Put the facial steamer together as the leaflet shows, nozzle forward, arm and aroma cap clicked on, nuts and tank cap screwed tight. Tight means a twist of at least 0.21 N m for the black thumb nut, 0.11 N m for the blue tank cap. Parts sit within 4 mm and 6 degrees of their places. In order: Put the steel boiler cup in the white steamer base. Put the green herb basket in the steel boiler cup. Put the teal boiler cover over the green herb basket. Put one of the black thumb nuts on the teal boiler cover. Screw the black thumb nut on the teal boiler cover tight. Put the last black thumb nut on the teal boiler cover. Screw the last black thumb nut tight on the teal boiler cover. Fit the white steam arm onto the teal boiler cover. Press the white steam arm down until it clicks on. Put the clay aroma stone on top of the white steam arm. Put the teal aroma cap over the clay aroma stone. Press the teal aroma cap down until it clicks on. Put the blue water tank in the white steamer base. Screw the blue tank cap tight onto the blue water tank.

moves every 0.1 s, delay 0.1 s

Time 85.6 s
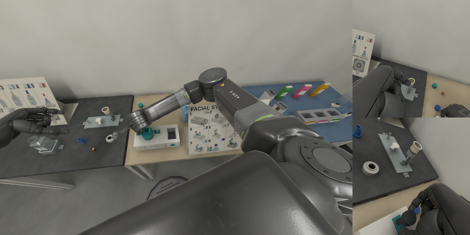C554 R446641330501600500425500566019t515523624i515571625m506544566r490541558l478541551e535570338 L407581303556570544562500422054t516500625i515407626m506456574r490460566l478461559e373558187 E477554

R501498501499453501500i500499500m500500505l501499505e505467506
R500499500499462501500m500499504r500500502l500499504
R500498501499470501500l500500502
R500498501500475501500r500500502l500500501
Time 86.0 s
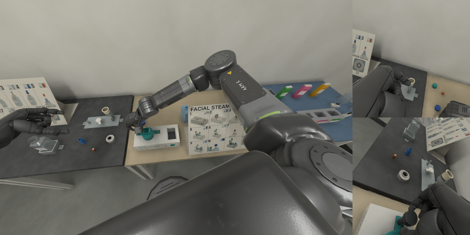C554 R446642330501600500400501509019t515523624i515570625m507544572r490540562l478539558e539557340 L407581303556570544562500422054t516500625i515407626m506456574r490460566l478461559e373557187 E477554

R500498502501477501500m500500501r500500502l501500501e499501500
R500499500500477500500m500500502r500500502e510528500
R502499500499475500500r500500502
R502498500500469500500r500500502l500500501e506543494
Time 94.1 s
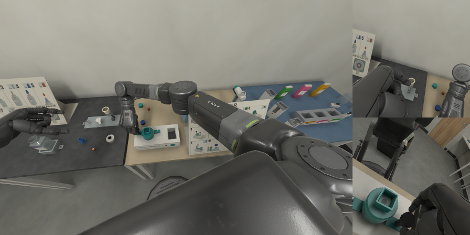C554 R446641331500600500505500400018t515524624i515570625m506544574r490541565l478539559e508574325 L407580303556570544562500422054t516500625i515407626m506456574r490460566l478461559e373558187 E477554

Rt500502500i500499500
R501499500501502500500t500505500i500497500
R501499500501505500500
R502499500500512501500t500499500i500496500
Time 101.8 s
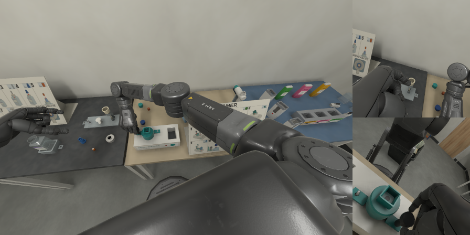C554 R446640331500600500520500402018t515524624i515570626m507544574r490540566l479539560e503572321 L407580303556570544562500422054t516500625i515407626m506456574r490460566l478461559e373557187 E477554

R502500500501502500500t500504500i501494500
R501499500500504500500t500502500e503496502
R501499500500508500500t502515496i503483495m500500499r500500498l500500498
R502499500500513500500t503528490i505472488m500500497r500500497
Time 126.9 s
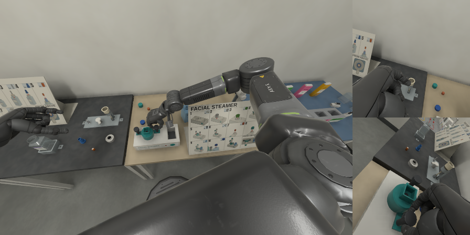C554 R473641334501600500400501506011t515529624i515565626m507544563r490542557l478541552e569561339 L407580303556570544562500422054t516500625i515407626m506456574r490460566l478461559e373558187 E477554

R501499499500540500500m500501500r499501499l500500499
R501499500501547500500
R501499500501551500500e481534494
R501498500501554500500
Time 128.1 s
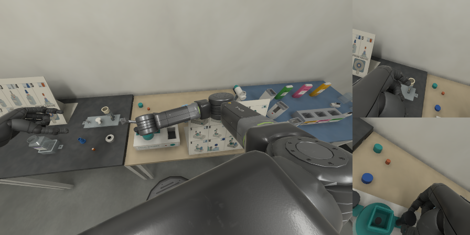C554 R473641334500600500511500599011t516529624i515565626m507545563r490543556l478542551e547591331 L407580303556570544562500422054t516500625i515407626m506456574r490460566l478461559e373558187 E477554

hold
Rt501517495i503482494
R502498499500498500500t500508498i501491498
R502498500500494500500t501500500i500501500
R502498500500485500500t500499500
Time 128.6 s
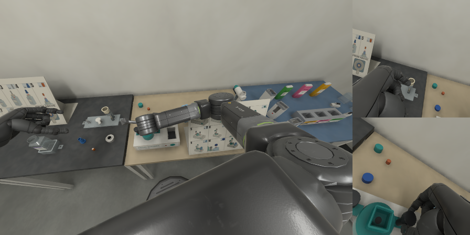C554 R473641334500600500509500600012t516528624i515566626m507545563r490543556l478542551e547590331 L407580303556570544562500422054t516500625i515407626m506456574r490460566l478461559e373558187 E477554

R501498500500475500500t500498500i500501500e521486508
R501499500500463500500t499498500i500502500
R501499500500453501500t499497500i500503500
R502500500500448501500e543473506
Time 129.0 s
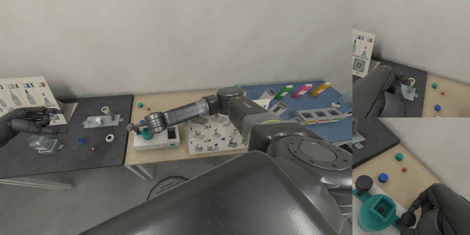C554 R473640334501600500469500595016t516526624i515569626m507545563r490543556l478542551e555586334 L407580303556570544562500422054t516500625i515407626m506456574r490460566l478461559e373558187 E477554

R502499499499447500500m500499504r500499502l500499501
R501499499499447500500m500498507r500498506l501498505
R501500500499447500500i500499500m500498507r500499504l501499504e518466506
R501500500499452501500m499500506r500497504l501498504
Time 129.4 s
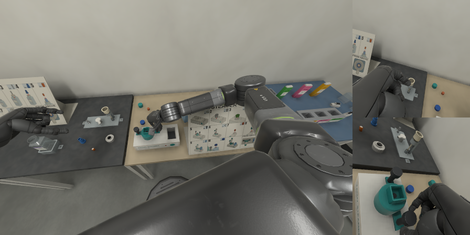C554 R473641334501600500413501549018t515524624i515571626m507543568r490541560l478540554e569575336 L406580303556570544562500422054t516500625i515407626m506456574r490460566l478461559e373558187 E477554

R501498501499459502500r500498504l501499504e494458510
R501498501499466501500m500500502r500499504
R500498503500471501500m500500502r500501503l500501503
R500499502500473500500l500500501
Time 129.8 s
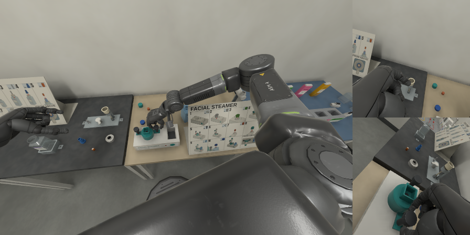C554 R473640334501600500400501491018t515524624i515570626m506543573r490540565l479539559e567557340 L407580303556570544562500422054t516500625i515407626m506456574r490460566l478461559e373558187 E477554

R501499501500471500500l500500501
R501500499500467500500e496528497
R501500499500458500500
R501500499499451500500
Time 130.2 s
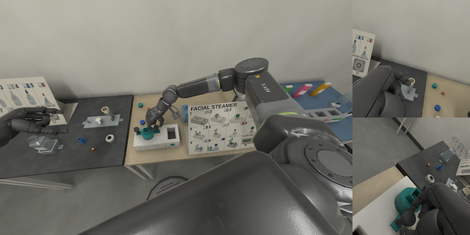C554 R473641334501600501411501454018t515524624i515570626m506543574r490540566l478539560e565562340 L407580303556570544562500422054t516500625i515407626m506456574r490460566l478461559e373558187 E477554

R500498499499447501500
R500499499500447501500
R501499500500447500500e451502499
R501499500500455499500
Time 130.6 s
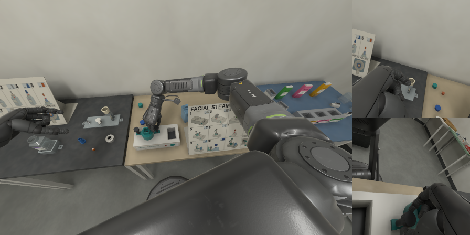C554 R473640334499600500465500406018t515524624i515570626m506543574r490540566l478539560e552570339 L407580303556570544562500422054t516500625i515407626m506456574r490460566l478461559e373558187 E477554

R501499500500474499500
R502499500501491500500
hold
hold
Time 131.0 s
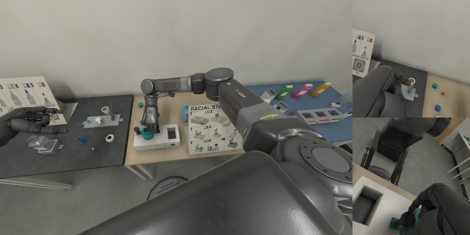C554 R473640334500600500497500400018t515524624i515570626m506543574r490540566l478539560e540570338 L407580303556570544562500422054t516500625i515407626m506456574r490460566l478461559e373558187 E477554

Rt499501500i500496499
R501500500500501500500t499504500i500493500
R501500500500504500500
R501500500500513500500t500504500i500499500
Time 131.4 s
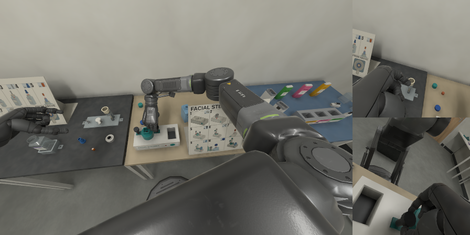C554 R473640334500600500496500400014t515526624i515566626m506543574r490540566l478539560e540570338 L407580303556570544562500422054t516500625i515407626m506456574r490460566l478461559e373558187 E477554

R502499500500523500500t501502500i501495499
R502500500500536500500t501509498i502488497m500500499r500500499l500500499e534498502
R502500500501546500500t502515496i503482495m500500497r500500497l501500497
R502499500501552500500t503518494i503480493
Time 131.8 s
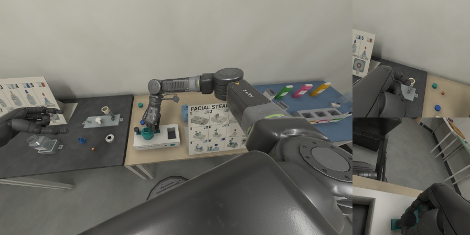C554 R473640334500600500458500409012t514527624i515565626m506543573r490540565l478539559e549570339 L407580303556570544562500422054t516500625i515407626m506456574r490460566l478461559e373558187 E477554

R502499500500553501500t503518495i503479493m500500497r500500497l501501497e541489499
R502499500500547501500m500500497r500500497l501501497
R502499500500541501500t503518495m500500497
R502499500500536500500m500500497r500500497l500500498
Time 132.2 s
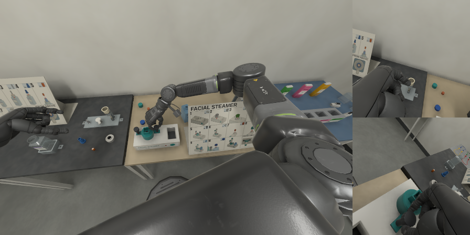C554 R473640334501600500410501456011t514528624i516565626m506544569r490540561l479540555e564566339 L407580303556570544562500422054t516500625i515407626m506456574r490460566l478461559e373558187 E477554

R502499500500532500500
R502499499500531500500m500500497r500501497l500500498e509500498
R502499499500531500500
R502500499500536500500t504518495m500500497r500501498l500501498
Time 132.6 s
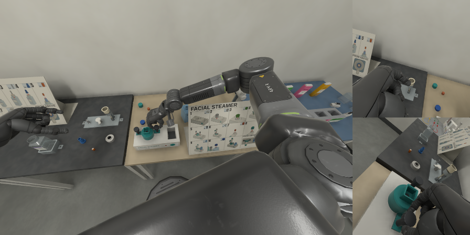C554 R473640334501600500400501500011t514528624i516565626m506544566r490541558l479540553e569561339 L407580303556570544562500422054t516500625i515407626m506456574r490460566l478461559e373557187 E477554

R502499499501541500500
R502499500501546500500e495532493
R502499500501550500500m500501499r500501499l500501499
R501499500501552500500
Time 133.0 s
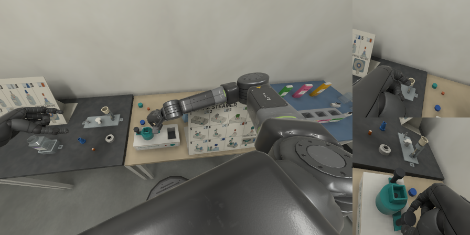C554 R473640334500600499422500563011t515529624i516565626m506544563r490542556l478541551e569575336 L407580303556570544562500422054t516500625i515407626m506456574r490460566l478461559e373557187 E477554

R501499500501553499500e462528496
R501499500501554499500
R501499500501554499500
R501499499501548499500e458523489
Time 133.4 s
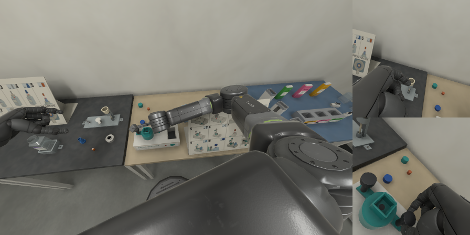C554 R473640335500600500486500599011t515528624i516565626m506545563r490542556l478542551e553587333 L407580303556570544562500422054t516500625i515407626m506456574r490460566l478461559e373557187 E477554

R502499499501529499500
R502499499500511499500
hold
R501499499500500500500
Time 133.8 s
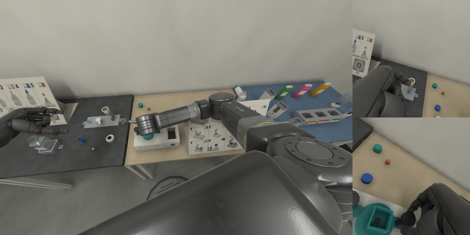C554 R474641334500600500511500599011t516528624i516565626m506545563r490542556l478542550e547591331 L407580303556570544562500422054t516500625i515407626m506456574r490460566l478461559e373558187 E477554

hold
Rt502516495i502481494r499501500
R501499499500499500500t501507498i501491498
R501499499500496500500t500499500i501500500r500499500
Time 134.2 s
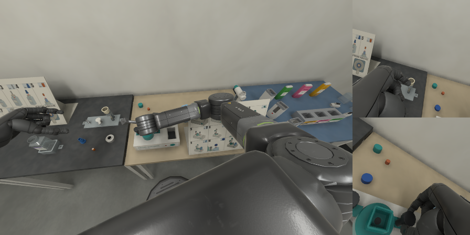C554 R473641334500600500511500599011t516528624i516565626m506545563r490543556l478542550e547591331 L407580303556570544562500422054t516500625i515407626m506456574r490460566l478461559e373558187 E477554

R501499499500488500500i500501500r501499500
R501499500500478500500t500498500i500501500
R501499500500466500500t500498500i500501500e529482509
R501499500500455500500t500496500i501503499
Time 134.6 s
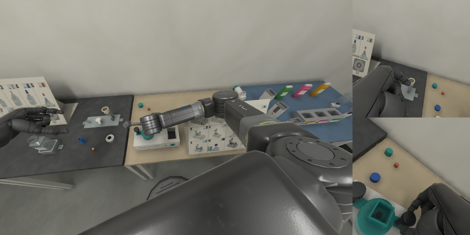C554 R473641334500600500489500599015t516526624i516568626m506545563r491542556l478542550e551589332 L407580303556570544562500422054t516500625i515407626m506456574r490460566l478461559e373558187 E477554

R501499500500448500500t499497500i500503499m500499505r499500503l501498502e542473508
R502499500499447500500t499499500m500498507r499499503l501498505
R502499500499447501500i499500500m500499507r500499507l500499504e533468505
R501499500499446501500m500500506l500499506
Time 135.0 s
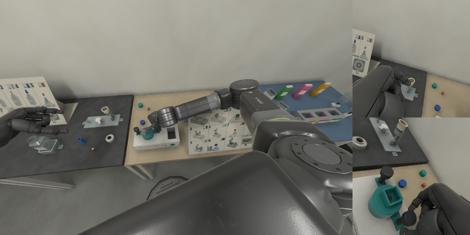C554 R473640334501600500427501568018t515524624i516571625m506543569r490541559l479540554e565579335 L407580303556570544562500422054t516500625i515407626m506456574r490460566l478461559e373558187 E477554

R501499501499451501500m500501504r500499504
R500498501499457501500m500500502r500500502l501500504e496462509
R500498501500463501500m500500502r500500502e486459510
R500498502500469501500r500500502l500500501
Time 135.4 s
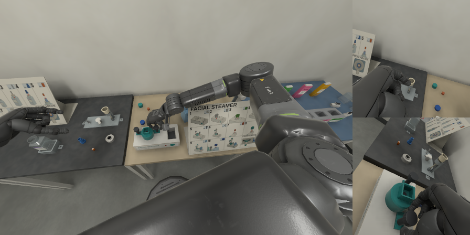C554 R473641334501600500400501508018t515524624i515570626m506543573r490540564l479539559e570564338 L406580303556570544562500422054t516500625i515407626m506456574r490460566l478461559e373558187 E477554

R501499503500473500500e490491503
R501499501500472500500e497516499
R501500499499468500500
R502499499499461500500
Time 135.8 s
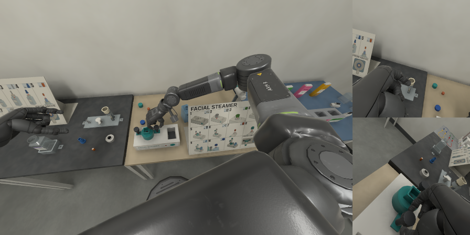C554 R473640334501600500407501463018t515524624i515570626m506543574r490540566l478539560e565562340 L407580303556570544562500422054t516500625i515407626m506456574r490460566l478461559e373558187 E477554

R501498499500454501500
R500499499500449501500
R500500500500447500500
R500499500500446500500e450505499
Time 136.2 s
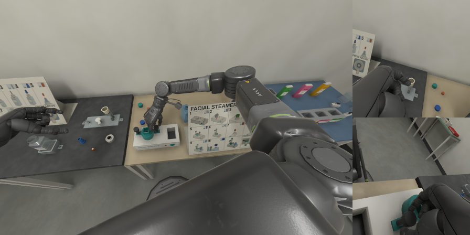C554 R473640334500600500452500412018t515524624i515570626m506543574r490540566l478539560e553569339 L407580303556570544562500422054t516500625i515407626m506456574r490460566l478461559e373557187 E477554

R501499499500449500500
R501499499500465499500
R502499500501485499500
hold
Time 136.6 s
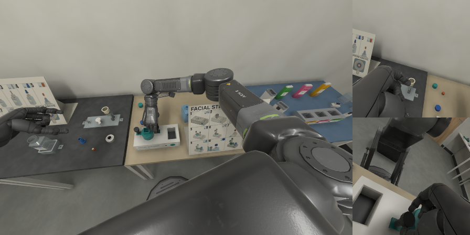C554 R473640334500600500500500400018t515524624i515570626m506543574r490540566l478539560e540570338 L407580303556570544562500422054t516500625i515407626m506456574r490460566l478461559e373558187 E477554

hold
hold
R500500500500501500500t500505500i500494500
R500500500500503500500
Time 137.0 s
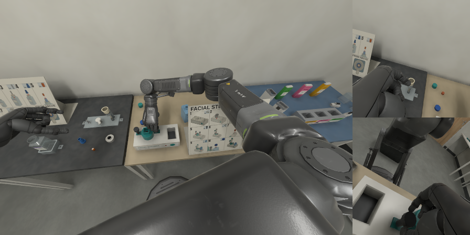C554 R473640334500600500500500400017t515524624i515570626m506543574r490540566l478539560e539570338 L407580303556570544562500422054t516500625i515407626m506456574r490460566l478461559e373558187 E477554

R501500500500510500500t500505500i500494500e507497502
R502499500500519500500t500502499i500496499
R502499500500530500500t501509498i501490497m500501498r500500498l500500498
R502500500500542501500t502516495i502483494m500500497r500500497l501500497
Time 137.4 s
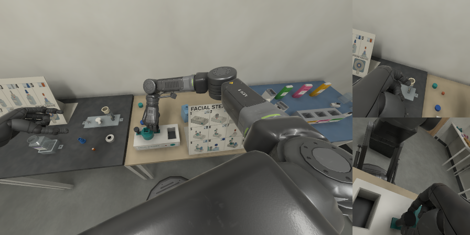C554 R473640334501600500481500402012t515527624i515566626m507543574r490540566l478539560e543569339 L407580303556570544562500422054t516500625i515407626m506456574r490460566l478461559e373558187 E477554

R501499500501550501500t503519495i503481494m500500497e548496500
R502499500501554500500m500500497r500500497l501501497
R501499500500551500500t502517495m500500497r500500497e537485499
R501499500500544501500m500500497l500500498
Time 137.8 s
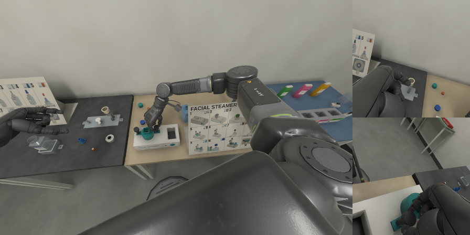C554 R473641334501600501423501437010t515529624i516565626m507544570r490540562l479540556e559568339 L407580303556570544562500422054t516500625i515407626m506456574r490460566l478461559e373558187 E477554

R501499500500537501500m500500497r500500497l500500498e514474502
R501499500500532501500
R502499500500528500500t503517495m500500497r500501497l500501498e499474503
R502499499500526500500
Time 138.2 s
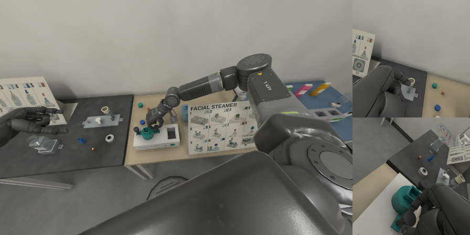C554 R473640334500600500402500482011t515529624i516565626m507544567r491540559l479540553e566559340 L407580303556570544562500422054t516500625i515407626m506456574r490460566l478461559e373557187 E477554

R501499499500526500500m500500497l500501498
R502499499500529500500m500501498r499501499
R502499499500536500500
R501499500500544500500
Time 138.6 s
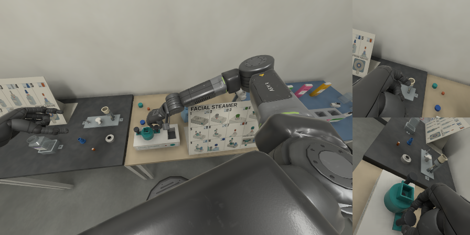C554 R473640334500600500402500520011t514529624i516566626m507544564r490541557l478541551e568560339 L407580303556570544562500422054t516500625i515407626m506456574r490460566l478461559e373558187 E477554

R501499500500551500500t504516495m500501499r500501499l500501499e490537494
R501499500501553500500
R501499500501554500500e466530496
R501499500500555500500
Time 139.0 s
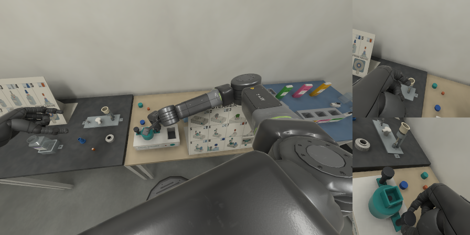C554 R473640334500600500438500578011t515529624i516565626m507545563r490542556l478542551e566574337 L407580303556570544562500422054t516500625i515407626m506456574r490460566l478461559e373557187 E477554

R501499500500555500500e454526493
R501499500500553499500
R501498499500535498500
R502498499500516499500
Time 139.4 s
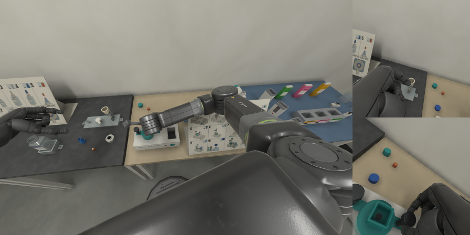C554 R473640335499600500505500600012t515528624i516565626m507545563r490542556l478542551e549585334 L407580303556570544562500422054t516500625i515407626m506456574r490460566l478461559e373557187 E477554

hold
hold
hold
R501499499500500499500
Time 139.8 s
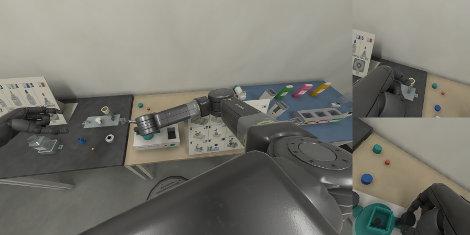C554 R473640334499600500512500599012t516528624i516565626m507545563r490542556l478542550e546587332 L407580303556570544562500422054t516500625i515407626m506456574r490460566l478461559e373558187 E477554

Rt502515496i501486496r500501500
R501498499500498500500t501506499i500495499
R501498499499495500500t500499500i501500500r500499500
R502499500500486500500t500498500i501501500r500499500
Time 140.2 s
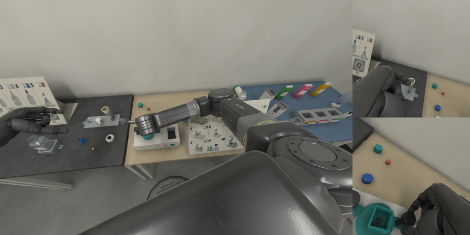C554 R473640334500600500510500600013t516528624i515566626m507545563r490543556l478542550e546587333 L407580303556570544562500422054t516500625i515407626m506456574r490460566l478461559e373558187 E477554

R501499500500476500500t500498500i501501500
R501499500500462500500t500497500i500501500e531479509
R501499500499452500500t500497500i500502500
R502499500499446500500t500498500i500502499
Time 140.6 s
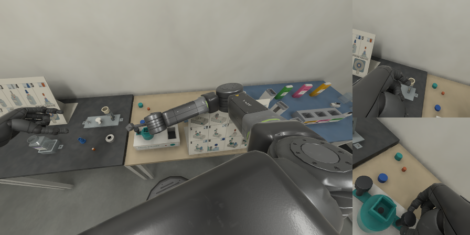C554 R473640335501600500461500592017t516524624i516568626m507545563r490542556l478542550e558580336 L407580303556570544562500422054t516500625i515407626m506456574r490460566l478461559e373558187 E477554

R502500500499445500500m500499505r500499502l500500503e538471504
R502500499500446501500i499501500m500499506r500499506l500499503
R501499500499448501500m500500506r500499505l501498506e516463506
R501499500499454501500t499500500m500500506l500499503
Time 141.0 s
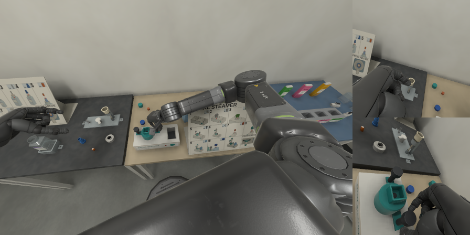C554 R473641334501600500412501548018t516524624i515570626m507544568r490541560l478541553e568571337 L406580303556570544562500422054t516500625i515407626m506456574r490460566l478461559e373558187 E477554

R500498501499462501500m500500502r500500502
R501499500499468501500m499500502r500500502l500500502
R501498502500473500500m499500502
R501499503501475500500r500500502e491493502
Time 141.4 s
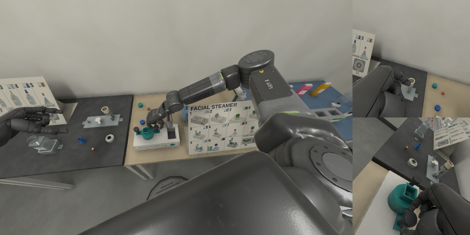C554 R473640334501600500400501497019t515524624i515570626m506544571r490541563l478540557e567556340 L407580303556570544562500422054t516500625i515407626m506456574r490460566l478461559e373557187 E477554

R500499501500474500500r500500502l500500501e501520498
R501500499499471500500m500500501r500500502
R502499499499463500500e494537496
R501499499500453500500l501499501
